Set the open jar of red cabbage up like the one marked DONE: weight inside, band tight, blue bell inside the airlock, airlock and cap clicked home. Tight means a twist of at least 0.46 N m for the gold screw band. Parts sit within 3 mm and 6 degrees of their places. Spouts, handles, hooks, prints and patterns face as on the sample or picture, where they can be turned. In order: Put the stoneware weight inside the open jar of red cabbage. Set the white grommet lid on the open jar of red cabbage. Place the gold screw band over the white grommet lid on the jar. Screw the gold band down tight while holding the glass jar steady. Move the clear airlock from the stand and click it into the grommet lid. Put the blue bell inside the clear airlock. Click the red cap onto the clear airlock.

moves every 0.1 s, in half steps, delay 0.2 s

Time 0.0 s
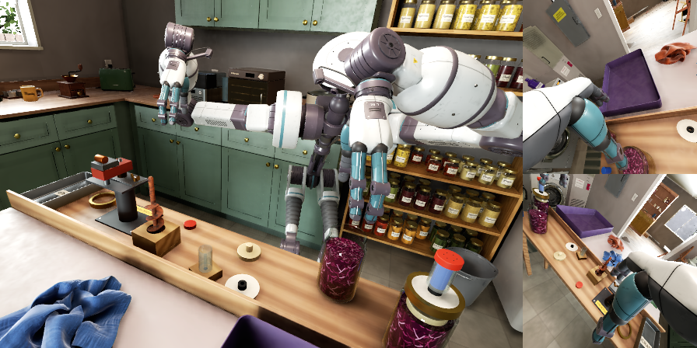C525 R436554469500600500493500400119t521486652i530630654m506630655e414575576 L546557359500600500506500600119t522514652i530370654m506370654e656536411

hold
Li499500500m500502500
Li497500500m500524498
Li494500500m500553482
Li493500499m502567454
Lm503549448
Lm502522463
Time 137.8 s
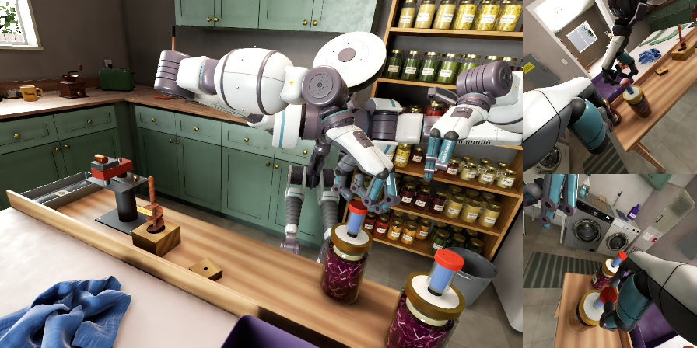C525 R557573372501600498559498419023t524528634i525586635m509555579e442524456 L604560393490599488565516574000t529445600i526441653m508446593e729545459

R479448530t497491514i497509513m500500508
R472468537t498495509m500500506
R474482535t498499504i499503505m500500505
R481490526t500501501m500500503
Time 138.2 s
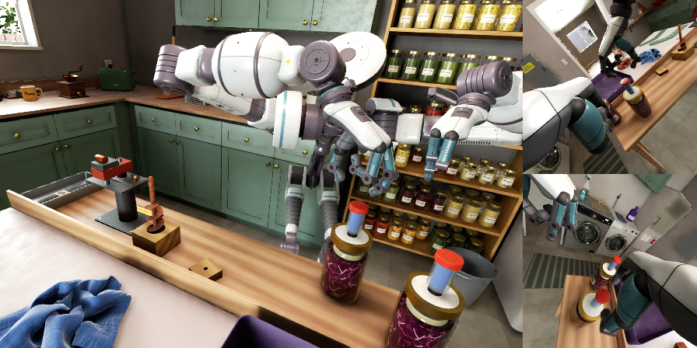C525 R553563377501600498559498419041t521516646i522600647m509555589e441521460 L604560393490599488565516574000t529445600i526441653m508446593e729545459

R491496513
Rt502499500
hold
hold
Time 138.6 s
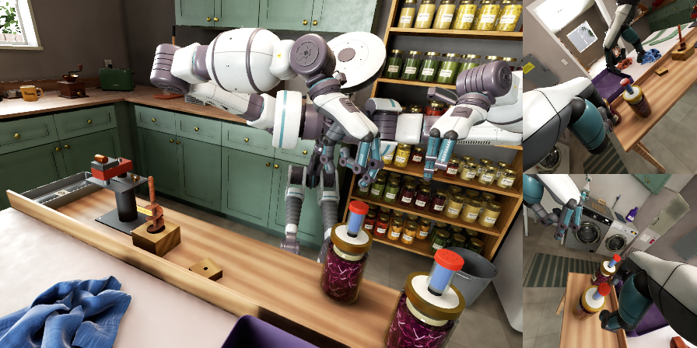C525 R550560382501600498558498419041t521516649i521601649m509555593e437520465 L604560393490599488565516574000t529445600i526441653m508446593e729545459

L500500500
hold
hold
hold
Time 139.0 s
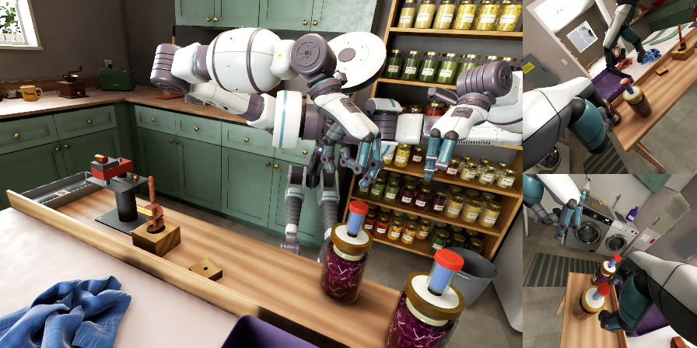C525 R550560382501600499558498419042t522515648i521601649m509555593e437520465 L604560393490599488565516574000t529445600i526441653m508446593e729545459

hold
hold
hold
hold
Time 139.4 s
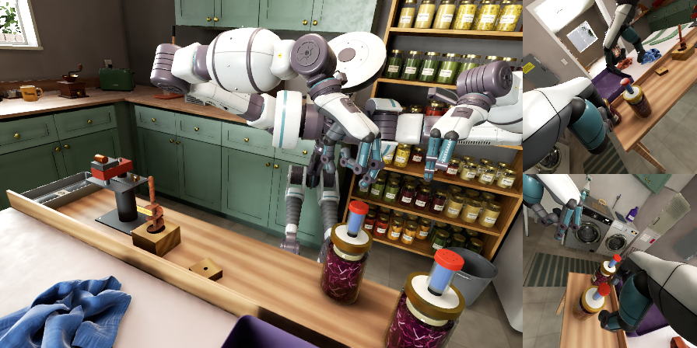C525 R550560382501600499558498419042t522515648i521601649m509555593e437520465 L604560393490599488565516574000t529445600i526441653m508446593e729545459

done
